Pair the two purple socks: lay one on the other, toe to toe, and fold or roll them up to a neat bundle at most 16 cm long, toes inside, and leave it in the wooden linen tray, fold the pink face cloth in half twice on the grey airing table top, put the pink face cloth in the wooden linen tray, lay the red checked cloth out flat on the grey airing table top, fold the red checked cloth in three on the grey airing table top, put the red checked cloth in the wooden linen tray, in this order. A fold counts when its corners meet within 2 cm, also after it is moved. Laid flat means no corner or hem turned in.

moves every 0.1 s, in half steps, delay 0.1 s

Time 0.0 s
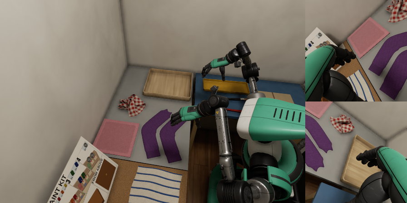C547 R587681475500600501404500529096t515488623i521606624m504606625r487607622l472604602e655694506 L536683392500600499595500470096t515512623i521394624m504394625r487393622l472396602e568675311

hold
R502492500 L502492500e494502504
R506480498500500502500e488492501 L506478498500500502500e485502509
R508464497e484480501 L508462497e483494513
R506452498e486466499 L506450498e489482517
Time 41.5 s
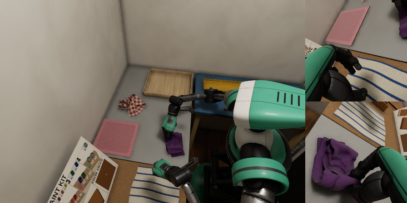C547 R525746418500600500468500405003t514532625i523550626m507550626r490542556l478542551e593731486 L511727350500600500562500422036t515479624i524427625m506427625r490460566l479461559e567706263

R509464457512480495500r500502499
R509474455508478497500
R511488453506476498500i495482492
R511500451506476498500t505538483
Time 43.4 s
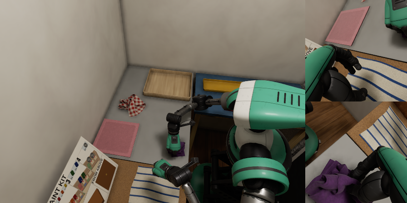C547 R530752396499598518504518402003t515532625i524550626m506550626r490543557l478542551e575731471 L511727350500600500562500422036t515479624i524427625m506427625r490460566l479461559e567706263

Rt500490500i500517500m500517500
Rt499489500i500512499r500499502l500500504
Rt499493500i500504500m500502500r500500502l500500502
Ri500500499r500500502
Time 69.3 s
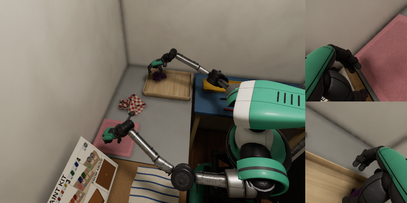C547 R500726540494600502405493532060t515509624i523585626m506584625r490541566l479540559e601705502 L443731398501600500594499465040t515480624i524425625m506425625r490460566l479461559e529701337

R471470400496486494500t500505500i500496500m500495500
R469474398496486494500t500504500i500495500m500495500
R467478400498486494500t500504500i500495500m500495500
R459488403498488496500i500495500m500496500
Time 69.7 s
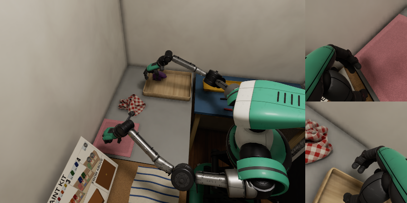C547 R494721518498600500403499522048t515515624i523580626m506578625r490541566l479540559e596705501 L443731398501600500594499465040t515480624i524425625m506425625r490460566l479461559e529701337

R453498405498490496500t500499500i500499500m501500500
R447506405500492498500t500507499i500496499m500497499
R445512408500492500500t500501500i500498500m500499500
R443514408500492500500t500504500i500497500m500497500
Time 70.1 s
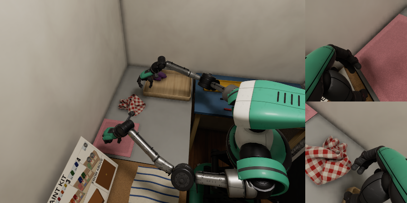C547 R483721497501600500401501515041t515519624i523575625m506575625r490541566l479540559e585706495 L443731398501600500594499465040t515480624i524425625m506425625r490460566l479461559e529701337

R443514410500492500500t500511498i500493499m500494499r500500498l500500498e451500463
R445514408500492502500t500502500i500499500m500499500r500499500l500499500
R445514410500492502500t500497500i500502500m500502500r500500501l500499501
R445512408498492502500m500504501
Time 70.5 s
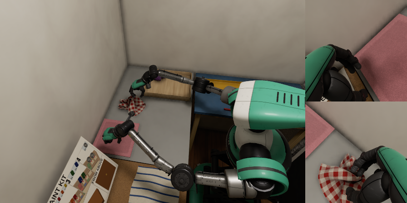C547 R469724475501600500400501508034t515523624i523573625m506572625r490540565l478539559e571707484 L443731398501600500594499465040t515480624i524425625m506425625r490460566l479461559e529702336

R445512410498492500500t500496501
R448512415500492500500
R452512421500494502500
R459510433500496502500
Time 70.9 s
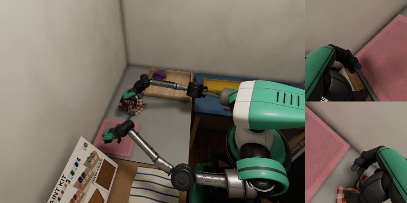C547 R459727458501600499400501503040t515519624i523575625m506575625r490541566l478539560e563706474 L443731398501600500594499465040t515480624i524425625m506425625r490460566l479461559e529702336

R470508448500496502500
R484502473
R495500492
R500500500500500500500
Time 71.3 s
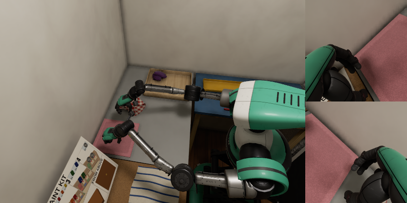C547 R453728449500600499400500501040t515519624i523575625m506575625r490541566l478539560e557704465 L443731398501600500594499465040t515480624i524425625m506425625r490460566l479461559e529702336

hold
hold
L500502500
R500514502e498518498 L500514500e498518500
R500534502500500498500e494550494 L500534500e496550504
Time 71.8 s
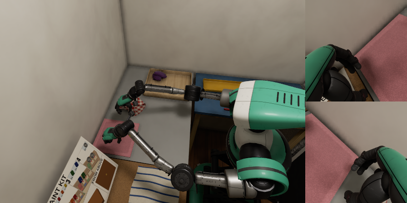C547 R453728449500600499400500501040t515519624i523575625m506575625r490541566l478539560e557704465 L443731398501600500594499465040t515480624i524425625m506425625r490460566l479461559e529702337

R498554500e489574493 L498554500500500498500e492576507
R496558498e488582497 L496560500e490584507
R498552500e490578499 L498550500e490580507
R502536500e488568501 L502538500e490572505
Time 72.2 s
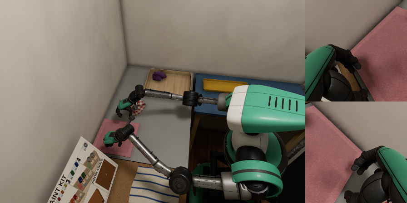C547 R453739449502600499400502501040t515519624i523575625m506575625r490541566l478539560e556718464 L443742398502600500594499465040t515480624i524425625m506425625r490460566l479461559e528716338

R504528500e488564499 L504530500e488566505
R502524498e486564497 L504524500e488566507
R502510498e484554497 L502510500500500502500e489556511
R502494500500500502500e490526497 L502496500e495528510
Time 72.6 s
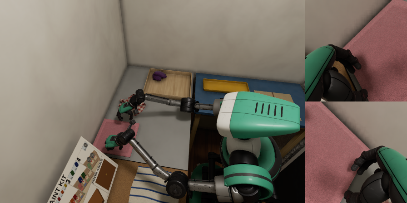C547 R453747449501600499400501501040t515519624i523575625m506575625r490541566l478539560e553733464 L443750398501600500594499465040t515480624i524425625m506425625r490460566l479461559e526731339

hold
L504490500
hold
hold
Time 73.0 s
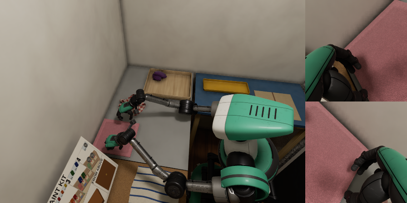C547 R454745449500600499400500501040t515519624i523575625m506575625r490541566l478539560e552736463 L444748398500600500594500465040t515480624i524425625m506425625r490460566l479461559e525735340

Le497496492
Le490484477
Le485472465
Le485468463
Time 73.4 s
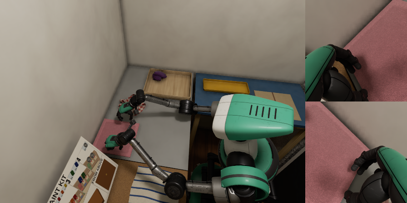C547 R453746449500600499400500501040t515519624i523575625m506575625r490541566l478539560e552736463 L443749398500600500594500465040t515480624i524425625m506425625r490460566l479461559e524733338

Le487464465
L500500500e488460467
L500498500500500500500e490458471
Le492458474
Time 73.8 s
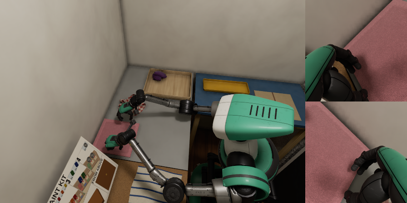C547 R453746449500600499400500501040t515519624i523575625m506575625r490541566l478539560e552736463 L443749398500600500594500465040t515480624i524425625m506425625r490460566l479461559e521723329

Le494456476
Le495454480
Le497454484
L500498498e499466490
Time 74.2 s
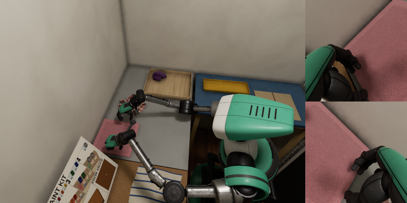C547 R453746449500600499400500501040t515519624i523575625m506575625r490541566l478539560e552736463 L443749398500600500594500465040t515480624i524425625m506425625r490460566l479461559e520716325

hold
hold
hold
hold
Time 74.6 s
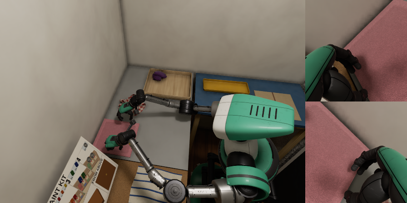C547 R453746449500600499400500501040t515519624i523575625m506575625r490541566l478539560e552736463 L443749398500600500594500465040t515480624i524425625m506425625r490460566l479461559e520711324

hold
Re501488516
R500498500e504474534
Re507466540
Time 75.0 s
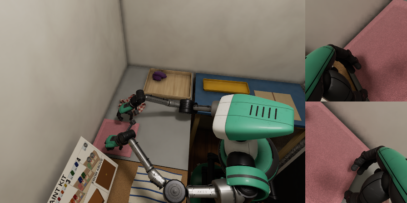C547 R453746449500600499400500501040t515519624i523575625m506575625r490541566l478539560e552735465 L443749398500600500594500465040t515480624i524425625m506425625r490460566l479461559e520711324

R500498502500500500500e509464537
Re509460535
Re508460531
Re508458528
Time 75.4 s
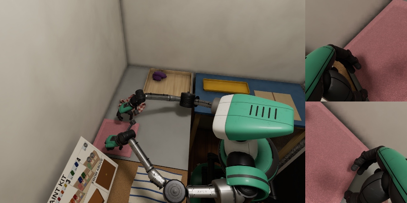C547 R453746449500600500400500501040t515519624i523575625m506575625r490541566l478539560e554727473 L443749398500600500594500465040t515480624i524425625m506425625r490460566l479461559e520711324

Re508456526
Re508456522
Re507456518
Re507456514
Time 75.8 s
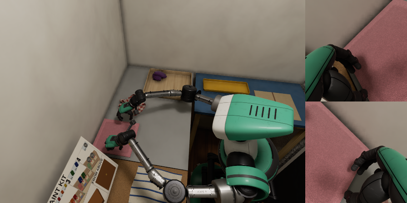C547 R453746449501600500400501501040t515519624i523575625m506575625r490541566l478539560e555718478 L443749398500600500594500465040t515480624i524425625m506425625r490460566l479461559e520712324

hold
hold
hold
hold
R480516503 L482512503
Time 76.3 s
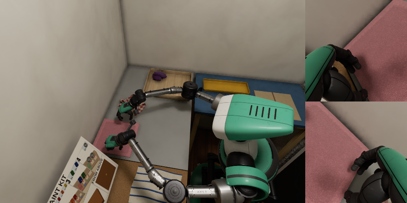C547 R453746449501600499400501501040t515519624i523575625m506575625r490541566l478539560e556712480 L443749398500600500594500465040t515480624i524425625m506425625r490460566l479461559e520712324

R460532505 L465524509
R452542505 L459534511
R456542505502500502500 L463536511500500502500
R474538502 L478534506
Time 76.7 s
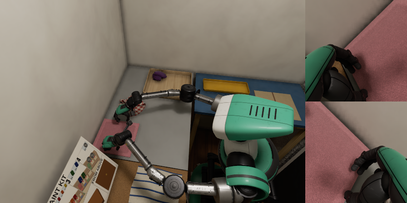C547 R446752450501600499400501501040t515519624i523575625m506575625r490541566l478539560e552714473 L437754399501600500594499465040t515480624i524425625m506425625r490460566l479461559e520713331

R492530501 L492528501
R500516500 L500516500
hold
L500502500
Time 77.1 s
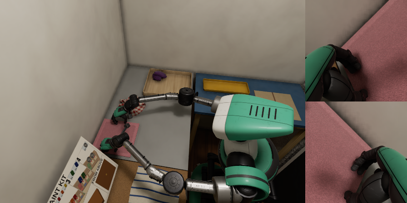C547 R443758450500600500400500501040t515519624i523574625m506574625r490541566l478539560e550716470 L434760400500600500594500465040t515480624i524425625m506425625r490460566l479461559e520715334

hold
hold
R500508500 L498502500
Ri501499501 L498506500
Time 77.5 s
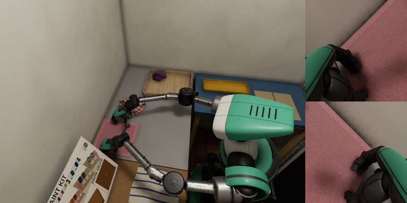C547 R443758450500600500400500501040t515519624i523574625m506574625r490541566l478539560e550716470 L434760400500600500594500465040t515480624i524425625m506425625r490460566l479461559e520716334

L500508500
R500510500t500504500i500498500m500498500 L500510500t500497500i500503500m500503500
Rt500505500i500493500m500495500 Lt500495500i500505500m500505500
L498510500
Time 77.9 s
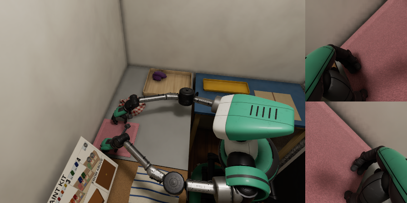C547 R443758450500600500400500501038t515520625i524573626m506573625r490541566l478539560e550716469 L435760400499600500594501465038t515480624i524427625m506427625r490460566l479461559e520716334

Rt500505500i500494500m500496500 Lt500495500i500505500m500505500
R500512502t500505500i500493499m500496500 L498512500t500495500i500505500m500505500
Rt500505500i500493500m500496501 Li500505500
Rt500505500i500494500m500496501 Lt501495500i500505500m500505500
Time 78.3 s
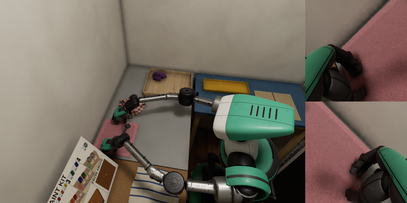C547 R443758450499600500400499501028t515524625i524565625m506568625r490541566l478539560e550716470 L435760400499600500594501465028t514476625i524432625m506433625r490460566l479461559e520716334

Rt500506500i500494500m500495500 Lt501495500i500505500m500504500
Rt500506500i500493500m500494500 Lt501494500i500505500m500504500
Rt500506500i500493500m500494500 L498510498t501494500i500506500m500505500
Rt501507499i500493499m500495500 Lt501494500i500506500
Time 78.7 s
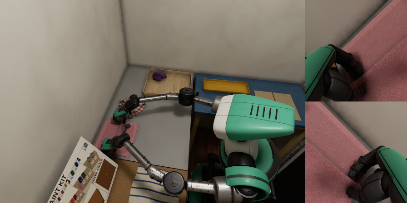C547 R443758450499600500400499501016t514529625i524558626m506561625r490541566l478539560e550716470 L435760400499600500593501465019t514472625i524438626m506437625r490460566l479461559e520716334

Rt501507500i500492499m500495500 Lt501494500i500506500m500505501
Rt501506500i499493499m500495500 Lt500494499i500506499m500505500
Rt500505500i499494499m500495500 Lt500494500i500507500m500505500
Rt500507500i499495499m500495500 L496512498t500494500i499506500m500506500
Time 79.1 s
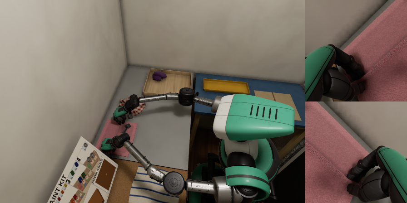C547 R443758450500600500400500501005t515534625i524552626m507555626r490541566l478539560e550716470 L435760400499600500593501465007t515466625i524444626m506443625r490460566l479461559e520716334

Rt500503499m500494500 Lt500494500i499507499m500505500
R498512502m500494500 Lt500497499i499507498m500506499
Rt500507498i499497499m500497499 Lm500507499
R500512502t502520494i497492497m499494496r500500498l501501499 Lt500495499i499503499m499503499
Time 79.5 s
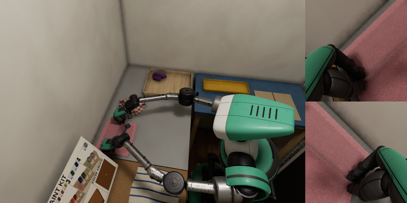C547 R443758450500600500400500501002t515533625i524549625m507551626r490541566l478539560e550716469 L434760400499600500593501465004t515466626i525448626m507446626r490460566l479461559e520716334

Rt503533487i495487494m498489492r500500497l501500497 L500512498t501481494i497508497m499507496r500500499l500500499
Rt505541481i494483492m498484490 Lt503468488i495514494m498512492r500500497l500500497
Ri496482491r500500497l501500497 Lt505460481i494519491m498517489
Rt506538482r500500497l501501497 Lm498516490r500500497
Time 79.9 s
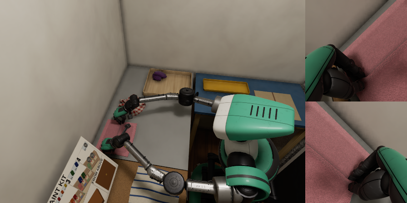C547 R443758450500600500400500501000t514537625i522550626m504551625r490540563l479539557e550716470 L435760400499600500593501465001t514464625i523448626m506448625r490460564l479461557e520716334

Lr500500497l501499498
Ri495481491r500500497l500500498 Lt505463482l501499498
Rl500500498 Lr500500497l500499498
Rr499500497l500500498 Lr500500497l500500498
R498508502l500501498 L498506498l500500498
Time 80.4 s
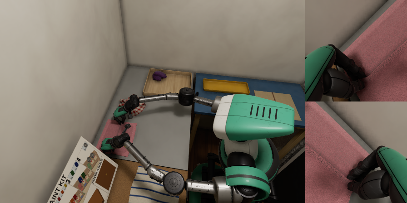C547 R443758450500600500400500501000t515537625i524551626m505551625r490540559l479540553e550716470 L435760400499600500594501465000t515463625i524449626m507448625r490460560l479459554e520716334

R498488502500500502500r500501498 L498486498500500502500r500499497l500499498
R500466500500500506500l500501499 L498460498500500504500l500499498
R502440500503502510500l500501499 L502434498501500508500
R506426500503500512500r499501499 L508422497501500512500r499499499
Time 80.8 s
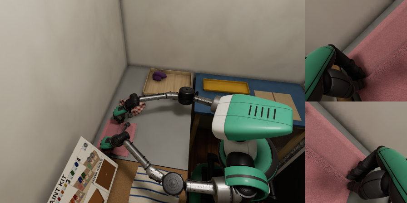C547 R443753450497600500400497501000t516537625i524551626m505551625r490541557l479541552e550716471 L434755400497600501594503465000t515463625i524448626m508448625r490459557l478459552e520715333

R510426499503500516500l500501499 L510422497503500518500
R514434499504500522500r499501499 L512432495504500522500r500498499e501480454
R516444499506500526500r500502499e531488544 L514442495504500524500e502484450
R516450499506500526500 L518452495504500526500e505492452
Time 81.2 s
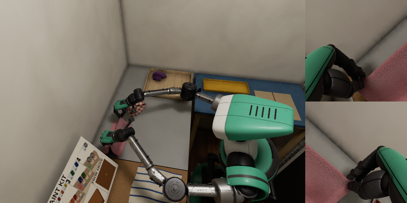C547 R445738450483598503401483501000t516538625i524551626m505551625r490542556l478542551e554712477 L436739400483598503592517465000t515463625i525448626m508448625r490458556l478459551e520710326

R518456499504500524500 L518456497506500526500
R516460497504500524500 L518460497506500524500
R514466499503500520500 L514466497503500520500
R510474499503500516500 L510474495503500516500
